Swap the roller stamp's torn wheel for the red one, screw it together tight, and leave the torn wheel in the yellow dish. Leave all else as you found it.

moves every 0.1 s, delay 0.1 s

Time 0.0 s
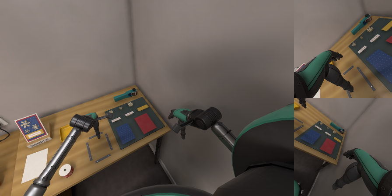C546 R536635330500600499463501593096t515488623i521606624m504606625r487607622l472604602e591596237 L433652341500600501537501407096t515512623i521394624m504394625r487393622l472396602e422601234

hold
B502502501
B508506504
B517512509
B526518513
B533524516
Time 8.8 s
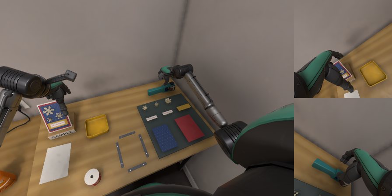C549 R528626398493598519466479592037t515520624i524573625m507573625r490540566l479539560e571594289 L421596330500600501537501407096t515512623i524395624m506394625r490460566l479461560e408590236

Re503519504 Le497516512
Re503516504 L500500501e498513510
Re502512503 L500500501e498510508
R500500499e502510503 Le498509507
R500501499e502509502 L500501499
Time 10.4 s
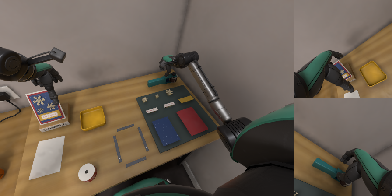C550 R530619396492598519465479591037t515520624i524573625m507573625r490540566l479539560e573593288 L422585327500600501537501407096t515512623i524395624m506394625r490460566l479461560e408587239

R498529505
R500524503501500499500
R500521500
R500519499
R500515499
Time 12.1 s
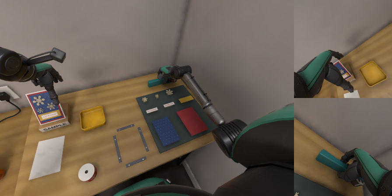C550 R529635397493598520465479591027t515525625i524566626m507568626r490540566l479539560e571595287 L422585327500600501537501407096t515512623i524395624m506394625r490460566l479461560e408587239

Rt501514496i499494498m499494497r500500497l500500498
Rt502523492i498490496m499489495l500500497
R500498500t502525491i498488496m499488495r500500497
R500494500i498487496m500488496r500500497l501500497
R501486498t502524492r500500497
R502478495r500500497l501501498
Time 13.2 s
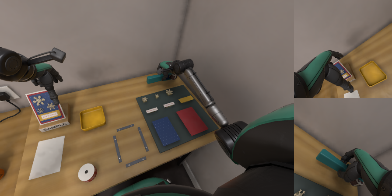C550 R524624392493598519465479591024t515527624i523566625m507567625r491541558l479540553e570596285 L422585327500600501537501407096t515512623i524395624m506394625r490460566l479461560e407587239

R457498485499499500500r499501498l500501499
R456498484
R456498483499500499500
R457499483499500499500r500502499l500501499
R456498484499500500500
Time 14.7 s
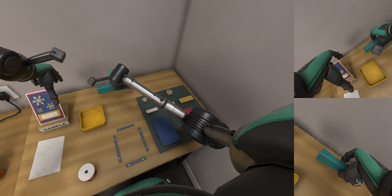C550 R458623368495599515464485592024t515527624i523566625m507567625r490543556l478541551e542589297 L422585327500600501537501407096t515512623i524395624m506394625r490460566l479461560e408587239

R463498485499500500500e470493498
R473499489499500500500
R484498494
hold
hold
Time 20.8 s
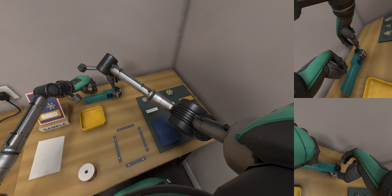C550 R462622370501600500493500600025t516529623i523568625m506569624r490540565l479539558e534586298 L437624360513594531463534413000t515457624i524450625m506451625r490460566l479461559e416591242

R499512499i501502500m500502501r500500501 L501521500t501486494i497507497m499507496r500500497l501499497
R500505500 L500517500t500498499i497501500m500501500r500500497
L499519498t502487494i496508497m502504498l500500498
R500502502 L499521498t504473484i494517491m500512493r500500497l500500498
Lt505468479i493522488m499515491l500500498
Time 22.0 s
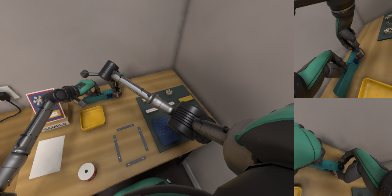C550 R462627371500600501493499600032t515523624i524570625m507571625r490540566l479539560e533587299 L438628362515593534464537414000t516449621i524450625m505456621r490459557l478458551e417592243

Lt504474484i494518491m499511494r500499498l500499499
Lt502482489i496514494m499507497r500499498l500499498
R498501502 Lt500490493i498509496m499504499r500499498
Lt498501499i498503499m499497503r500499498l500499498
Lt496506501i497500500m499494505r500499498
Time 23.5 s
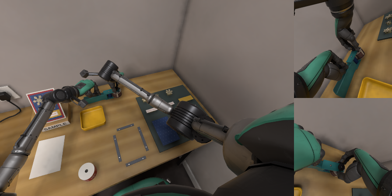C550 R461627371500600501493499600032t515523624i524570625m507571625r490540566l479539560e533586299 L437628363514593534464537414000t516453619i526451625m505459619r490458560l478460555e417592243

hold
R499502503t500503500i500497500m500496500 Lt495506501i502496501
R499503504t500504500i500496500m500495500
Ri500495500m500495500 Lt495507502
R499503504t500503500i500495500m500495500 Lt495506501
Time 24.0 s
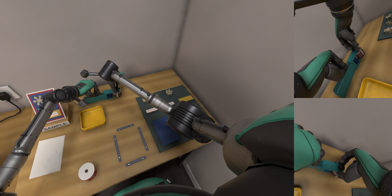C550 R461627372500600501493499600025t515526624i524567625m507566626r490540566l479539560e533586299 L437628363514593534464537414000t516454618i526451625m505460619r490458560l478460555e417592243

Rt500503500i500495500m500497500 Lt494506501
Rt500503500i500495500m500500499
Rt500503500i500495500
Rt500499500i500495500 Lm498490507
Rt500506499i499497499m500496499l500500499
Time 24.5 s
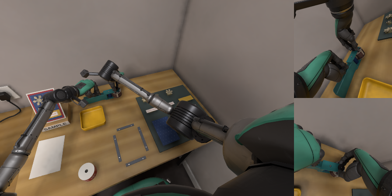C550 R461627372500600501493499600020t515528624i525561626m507566625r490540566l479539560e533586299 L437628363514593534464537414000t516454618i526451625m505460619r490458560l478460555e417592243

Rt501516495i498493497m499491497r500500497l500500497
Rt502521493i498490496m499489496l501500497 Li502496501
R499502502t502518494i498491497m499490497r500500497 Lt495506502m498490508
Rt502519494i498490497r500500497l501501497
Rm500490496
Ri498490496r500500497 Lt495506501
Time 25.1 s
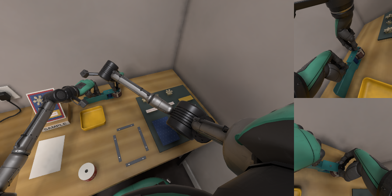C550 R461627372500600501493499600016t515531624i524560625m506564625r490540562l479540556e533586299 L437628363514593534464537414000t516454618i526451625m505460619r490458560l478460555e417592243

Rr500500497l500500498
R499502502499495500500
R499502502499487500500m499489496r500501497l500500498 Lm497489508
R499502502500482500500i499491497m499490496l500501498
R499502502500480500500t501521492i498489496m500489495
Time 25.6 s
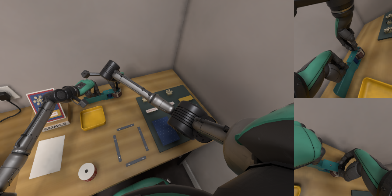C550 R461627372500600500482500598016t516531624i523560625m506563625r490541558l479540553e536587300 L437628363514593534464537414000t516455617i526451625m505460619r490458560l478460555e417592243

R499502502500480500500t500518494i499491497m500491497r499501499e516499506
R499502502500480500500t499518494l500501499 Lt496506501
R499502502500475500500r499501499
R500502502499467500500
R500502502499462500500 Lt496506502
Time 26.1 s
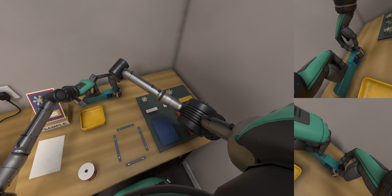C550 R461627371500600501445499584016t516531624i524560625m506564625r490542556l478542551e544585303 L437628363514593534464537414000t516455617i526450625m505460619r490458560l478460555e417592243

R500502502500460500500t500520493i498490497m500488495r500501500
R500502502500460500500t500523491i497489496m500487494
R500502502500460500500t500521493i498490497m500488495
R500502502500471500500t501523491i498489496m500487494 Lm497488508
R499502503499486500500t501526489i498487495m500486493
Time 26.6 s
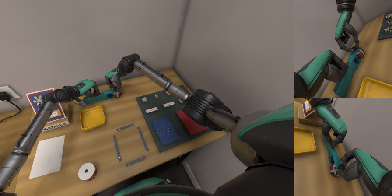C550 R462627371500600501405500531015t515531624i524560625m506564625r490543556l478542551e544579308 L437628363514593534464537414000t516456617i526450625m505460619r490458560l478460555e417592243

R499502503
Rt500518494i498492497m499490496r500501499
R499502502500500500500 Lt497506502m496488509
hold
Li501497501
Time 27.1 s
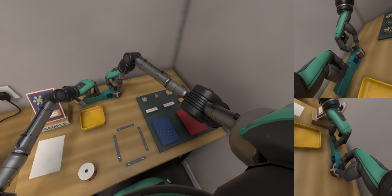C550 R462627371500600501403499525016t515531624i524560625m506564625r490543556l478542551e544579308 L437628363514593534464537414000t516456617i526450626m505460619r490458560l478460555e417592243

R499502503
hold
R499503504 L500525498
hold
R500503504
Rt500519493m500489495
Li500499500
Rt500522492i499490496m500487494 Li499500500
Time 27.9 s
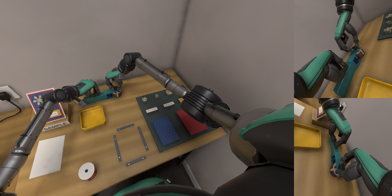C550 R462627371500600501403499525016t515531624i523560625m506564625r490543556l478542551e543579309 L437628363514593534464537414000t516456617i527449626m504459619r490458560l478460555e417592243

Rt500515496i499493498m500491497 Li498501500
Rt500503499i500499499m500498499
R499502504t500499500i499501500m500501500 Li498502499
Rt500499500i499502500m500501500
R500502503t499498500i499502500m500502500
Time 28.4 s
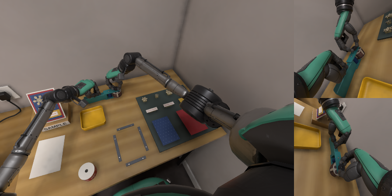C550 R462627371500600501403499525019t515529624i524562625m506565625r490543556l478542551e543578309 L437628363513593534464537414000t516457618i525450626m504459619r490458560l478460555e417592243

R501501503t499498500i500502500m500502500
R504501504t499493500i500509500m500507500r500499502l500499501 Lt497504501
R507501504i500510500m500508500r500496504l501497503 Li499501500
R508502501499501499500i500510500r500499505l500499504
R502503497499505499500t501497500i500506499m500502500r500497505l500499503
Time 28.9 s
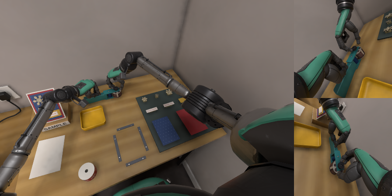C550 R465626371500600501403500525037t514523624i524574625m506575625r490541559l478540553e546579309 L437628363513593534464537414000t516457617i525449626m504459619r490458560l478460555e417592243

R497503494499508500500r500500506l501500506 Li499502499
R495503491499509500500i500499500m501497500
R497503490499510500500i500497501r500501503 Li499503499
R499503491499510500500m501496499r500500502
R502504492500510500500i500497500m501495499
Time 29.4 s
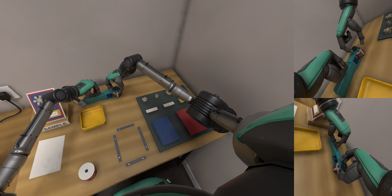C550 R464626366500600500408500540039t515521624i524574626m506577626r490541565l479540559e550583305 L437628363514593534464537414000t516457617i525449626m504459620r490458560l478460555e417592243

R505503494500510500500m500494499
R507504496499510500500m500493499
R508503500499510499500m499492498
R509503503499510499500
R509504507499511499500
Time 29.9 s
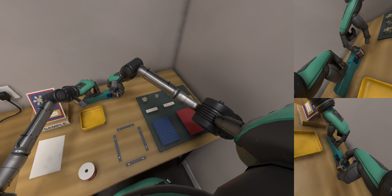C550 R467626363500600501416499555035t515521624i524573625m508571624r490540566l479540559e555587302 L437628363513593534464537414000t516457617i525449626m504459620r490458560l478460555e417592244

R508504510499511500500
R504503511500510500500m499501500
R502503510500510500500m499502501
R503502509499510500500m499503501
R505502509499511499500m499504502
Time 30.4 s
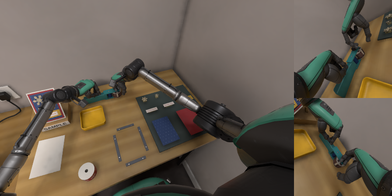C550 R470626366499600501427499569033t515521624i524570625m506570624r490540566l479540559e555588301 L437628363513593534464537414000t516457617i525449626m504459620r490458560l478460555e417592244

R506502510500511499500i499504501m500504501
R503502511500510500500m501501501
R500502511499510500500i500505501m501500500
R497503511499510500500i500506501
R494502511500510500500i500507501e490497503
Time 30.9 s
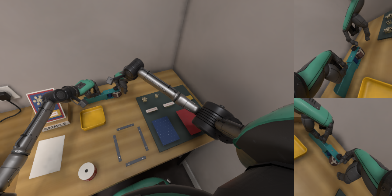C550 R472626369500600500441500580034t515521624i523569625m506572625r490540566l479540559e553588301 L437628363513593534464537414000t516457617i525449626m504459620r490458560l478460555e417592243

R491502510500509500500i500507501
R488502508500508500500i501505500
R488503506499506499500
R486502504i501502500
R487503501i501499500
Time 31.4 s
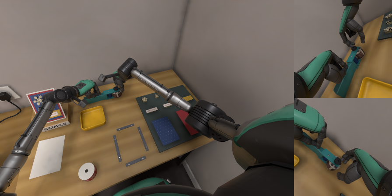C550 R467626371500600500451500587038t515521624i524577626m506572625r490540566l479540559e547587302 L437628363513593534464537414000t516457617i525449626m504459620r490458560l478460555e417592243

R489503497500500500500i500497500
R490503496i500496500
R489503497i500495500
R489503498i500495499
R488503496i500496499
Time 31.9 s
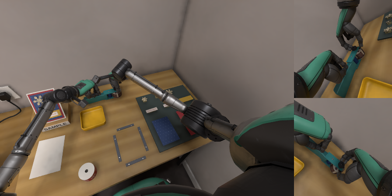C550 R462626369500600501451499587037t515521624i524573626m506574626r490540566l479540559e544587301 L437628363513593534464537414000t516457617i525449626m504459620r490458560l478460555e417592243

R490503494i500499500
R493503492499500500500i500501500
R497503491m500495499
R501503491m500494499
R505504492m500493498
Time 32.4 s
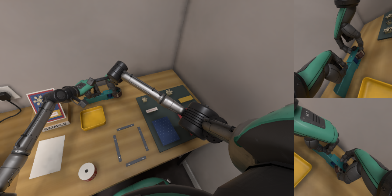C550 R459626364500600501451499587038t515521624i524572625m507577626r490540566l479540559e544589299 L437628363514593534464537414000t516457617i525449626m504459620r490458560l478460555e417592243

R509504495m500492498
R512504498
R513505502m499494499
R513504506m498498500
R511503510
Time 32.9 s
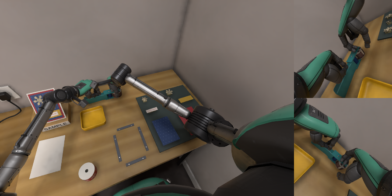C550 R464626362500600501451499587034t515521624i524572625m506568624r490540566l479540559e549591298 L437628363513593534464537414000t516457617i525449626m504459620r490458560l478460555e417592244

R509503511m499502501
R508503509m500503501
R510503509m500504501
R511504511i499503501m501503501
R509504513i499504501
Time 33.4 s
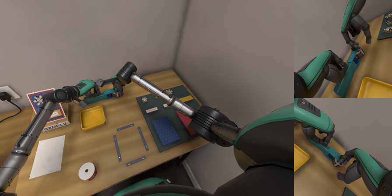C550 R469626365500600501451499587034t515521624i524570625m506571625r490540566l479540559e552590299 L437628363513593534464537414000t516457617i525449626m504459620r490458560l478460555e417592244

R505504514i499505501m501501500
R501503515m500501500
R497504515i500508502
R493504513
R490503511
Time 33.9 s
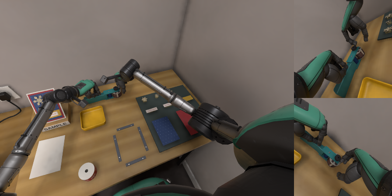C550 R470626370500600501451500587036t515521624i523572626m506572625r490540566l479540559e550589300 L437628363513593534464537414000t516457617i525449626m504459620r490458560l478460555e417592243

R489503508i501505500
R492502505
hold
R498502503i501499500
Ri500497500
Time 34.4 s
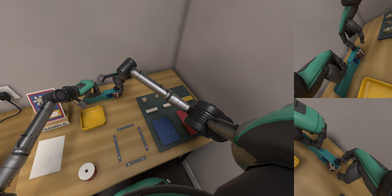C550 R467626371500600501451499587038t515521624i524575626m506572625r490540566l479540559e548588301 L437628363513593534464537414000t516457617i525449626m504459620r490458560l478460555e417592243

Ri500496500
Ri500496499
Ri500495499
hold
Ri500495499
hold
Ri500495499
Ri500494499
hold
Ri499494499
R498503502
R493503501i499493499
R490502500
R489502496
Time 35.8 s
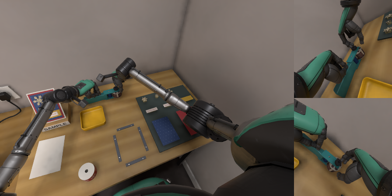C550 R466626372500600501451499587037t515521624i523573625m506572625r490540566l479540559e546587301 L437628363513593534464537414000t516457617i525449626m504459620r490458560l478460555e417592243

R488502494
R487503495
R488504496i500492499
R489504496
R491503494
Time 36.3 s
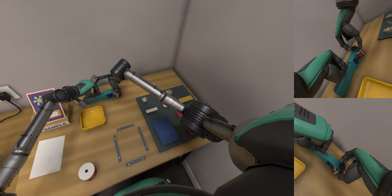C550 R461626369500600501451499587035t515521624i523567625m506575626r490540566l479540559e543588301 L437628363513593534464537414000t516457617i525449626m504459620r490458560l478460555e417592243

R494503492i500502500m500496499
R497503491i500505501
R501503491i500505501m500494499
R506503492m500493498e511503498
R509503495i500502500m500492498
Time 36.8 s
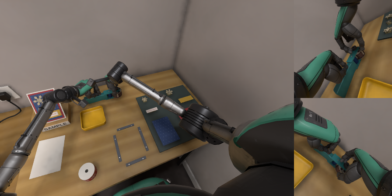C550 R460626363500600501451499587038t515521624i523571626m507577626r490540566l479540559e545589299 L438628363514593534464537414000t516457617i525449626m504459620r490458560l478460555e417592243

R512504498m499491498
R513504503m499492499
R513504507
R511504510m499500500
R508504510m499502500
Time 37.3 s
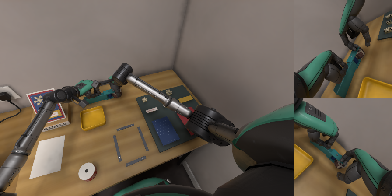C550 R466626363500600501451499587033t515521624i523572625m507566624r490540566l479540559e549590299 L437628363513593534464537414000t516457617i525449626m504459620r490458560l478460555e417592243

R509503509m499504501
R511503510m499505501
R511503512m500505501
R508502513i500505501
R504503514i500506501
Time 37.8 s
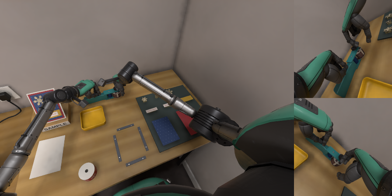C550 R470626366500600501451499587034t515521624i523569625m506572625r490540566l479540559e552590299 L437628363513593534464537414000t516457617i525449626m504459620r490458560l478460555e417592244

R501503515
R496502515i500508501
R492502514i501509501
R489502511
R487502508i502507501
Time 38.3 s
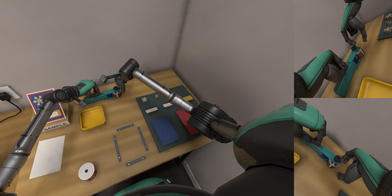C550 R469627371500600500451500587037t515521624i523574625m506573625r490540566l479540559e549588301 L437628363513593534464537414000t516457617i525449626m504459620r490458560l478460555e417592243

R486502504
R486502500i501502500
R489503497i500496499
R491502497i499495499
R490503498i499494499
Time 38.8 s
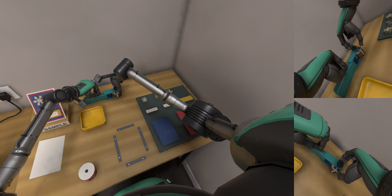C550 R464626370500600501451499587039t515521624i524576625m506573625r490540566l479540559e545587301 L437628363513593534464537414000t516457617i525449626m504459620r490458560l478460555e417592243

R488503498i499495500
R488503496i500496500m501498500
R490502494i500499500
R493502492m501496500
R496503492i500501500m501495499
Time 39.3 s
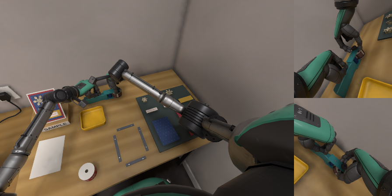C550 R460626367500600501451499587038t515521624i524572625m506577626r490540566l479540559e543588300 L437628363514593534464537414000t516457617i525449626m504459620r490458560l478460555e417592243

Rm500494499
Rm500493498
Rm499493498
Rm499492498
hold
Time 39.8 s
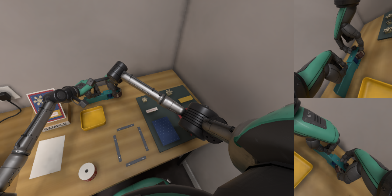C550 R459626365500600501451499587037t515521624i524572625m507574626r490540566l479540559e543588300 L437628363514593534464537414000t516457617i525449626m504459620r490458560l478460555e417592243

hold
Rm499493498
hold
hold
hold
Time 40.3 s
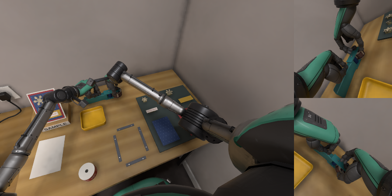C550 R459626365500600501451499587036t515521624i524572625m507572625r490540566l479540559e543588300 L437628363514593534464537414000t516457617i525449626m504459620r490458560l478460555e417592243

hold
hold
hold
R502503502m498495499
R504503499
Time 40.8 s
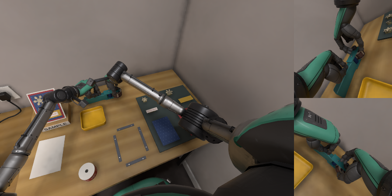C550 R459626365500600501451499587036t515521624i524572625m507572625r490540566l479540559e543588300 L437628363514593534464537414000t516457617i525449626m504459620r490458560l478460555e417592243

R506503496
R510503497
R512503499
R513503502
R513504506m500501500
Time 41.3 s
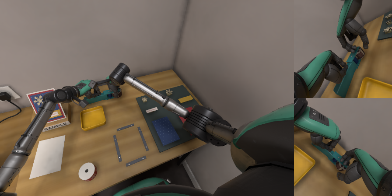C550 R463626362500600501451499587033t515521624i524572625m505566624r490540566l479540559e547590298 L437628363513593534464537414000t516457617i525449626m504459620r490458560l478460555e417592244

R511504509m500503501
R509503511m501504501
R508503509m500506501
R510503509m500506502
R511503510m500506502
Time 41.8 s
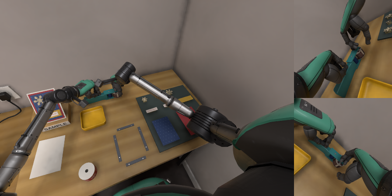C550 R468626364500600501451500587034t515521624i524569625m506571625r490540566l479540559e551590298 L437628363513593534464537414000t516457617i525449626m504459620r490458560l478460555e417592244

R509502513i499505501m501502501
R505502514
R501503515i500506501
Ri501507501
R498502507i501508501
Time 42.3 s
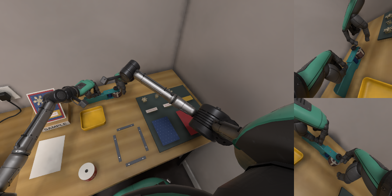C550 R471626368500600501451500587035t515521624i523570625m507573626r490540566l479540559e552589300 L437628363513593534464537414000t516457617i525449626m504459620r490458560l478460555e417592244

Ri501507501m500499500
Ri501507501
hold
hold
hold
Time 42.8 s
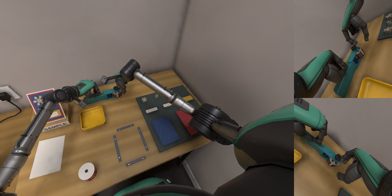C550 R471626369500600501451500587037t515521624i523573626m507572626r490540566l479540559e552589300 L437628363513593534464537414000t516457617i525449626m504459620r490458560l478460555e417592243

Ri501504500
hold
Ri502504500
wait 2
Ri501503501
hold
R497501502
R497496503
R494492504
